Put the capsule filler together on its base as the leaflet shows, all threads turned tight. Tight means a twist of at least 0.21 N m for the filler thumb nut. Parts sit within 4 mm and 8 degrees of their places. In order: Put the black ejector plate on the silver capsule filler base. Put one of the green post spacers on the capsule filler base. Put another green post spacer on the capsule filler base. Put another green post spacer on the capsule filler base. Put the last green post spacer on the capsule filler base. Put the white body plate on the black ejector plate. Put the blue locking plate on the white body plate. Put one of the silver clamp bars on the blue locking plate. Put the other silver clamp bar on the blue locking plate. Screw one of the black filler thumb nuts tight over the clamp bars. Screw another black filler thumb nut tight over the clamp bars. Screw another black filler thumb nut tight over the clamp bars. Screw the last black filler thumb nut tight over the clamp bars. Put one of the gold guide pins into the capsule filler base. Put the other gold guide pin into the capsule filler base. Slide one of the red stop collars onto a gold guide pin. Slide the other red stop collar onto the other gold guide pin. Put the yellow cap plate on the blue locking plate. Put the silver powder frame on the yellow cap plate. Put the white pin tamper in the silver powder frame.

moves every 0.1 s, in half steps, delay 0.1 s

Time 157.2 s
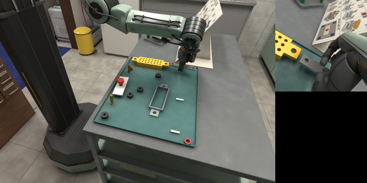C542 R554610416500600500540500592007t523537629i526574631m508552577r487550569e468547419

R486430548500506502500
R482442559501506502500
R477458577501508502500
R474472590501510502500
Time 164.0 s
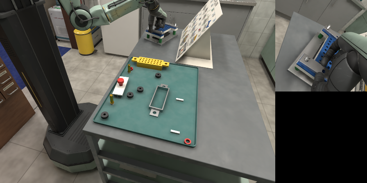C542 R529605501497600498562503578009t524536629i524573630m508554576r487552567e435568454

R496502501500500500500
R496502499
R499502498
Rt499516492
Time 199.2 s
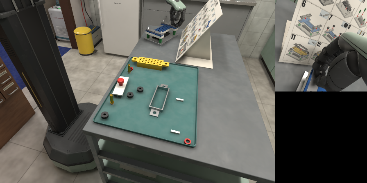C542 R565599522501600501572500430013t512538648i533565650m510575652r487551567e470536491

R497500497t500499500i500501500m501500500
Rm501500500
Rt501499500i500501500m501500500
Ri500501500m500500499
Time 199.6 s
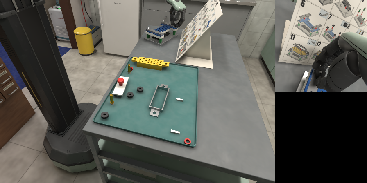C542 R565599523500600501570500429017t511536648i534567650m511577652r487551567e470536491

Rt502496500i500504500m500503499
Rt505493501i499512500m499505498r500498505
Rt506491501i497515499m499507498r500499506
Rt507492501i496517498m498504498r500499506
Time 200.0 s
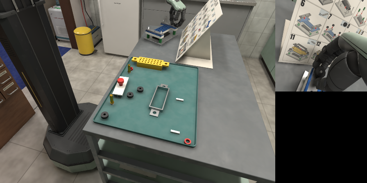C542 R565599522500600500570500428024t513533648i534572650m511580651r487551568e470535492

Rt506494501i497507500m498501500r500499507
Rt505497501i499500501m499499500r500499506
R500500502t504498500r500499505
Rt503500500m500499500
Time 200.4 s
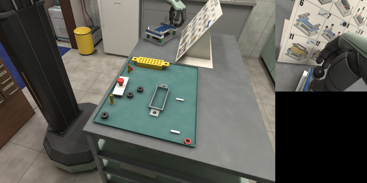C542 R565599522500600500570500428040t520525649i530585650m508583650r487549577e470535491

R500500500
R500498500t500501500
Rt499502500
Rt497503500
Rt497503500
Rt498503500
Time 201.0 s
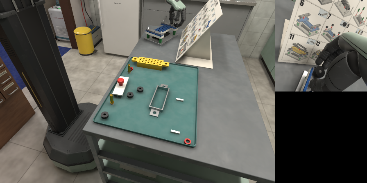C542 R565599522500600500570500428037t521527649i531582650m508582650r487549579e470536491

hold
R500500498500492500500t500502500
R502500499500468500500t500501500
R500502498500450500500
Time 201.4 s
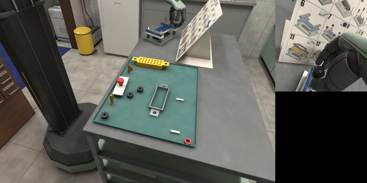C542 R565599522500600500572500430034t520529649i531582650m508582650r487549579e470536491

R500500498500440500500
R500500498500434500500
R500500498500434498500
R500500500500434498500
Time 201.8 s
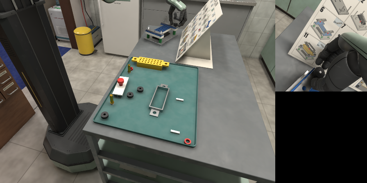C542 R565599522499600499594501467033t520530649i531582650m508582650r487549579e463547482

R500500500502436500500
R500500498502438500500
R500500498502438500500
R500500500502440500500
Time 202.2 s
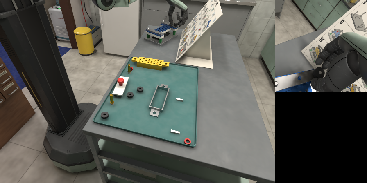C542 R565599522500600499599500516033t520530649i531582650m508582650r487549579e460552474

R502498500502440500500
R502500499502440500500
R502498499502444500500
R500500500502468500500
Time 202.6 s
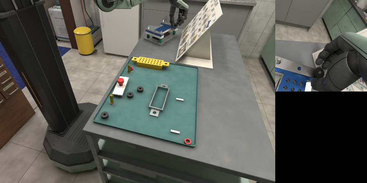C542 R565599522500600499581500558033t520530649i531582650m508582650r487549579e464551469

R500498500502490500500
hold
hold
Rt500502500i500497500m500497500
